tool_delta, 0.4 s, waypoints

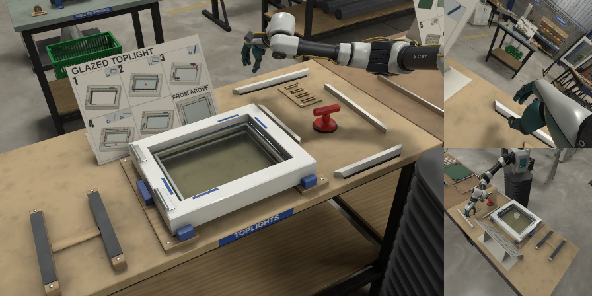R 61 690 1342, -16 98 8, -46 -15 88, 34, tips 15 22 124, 23 71 126, 6 72 125, -10 40 66, -21 39 60. Base. Camera 1697, -4 61 79, 100 6 0

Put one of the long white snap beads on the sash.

R380528562521488508501t500500500i500500500m500500500r499500500l500500500 B500500500
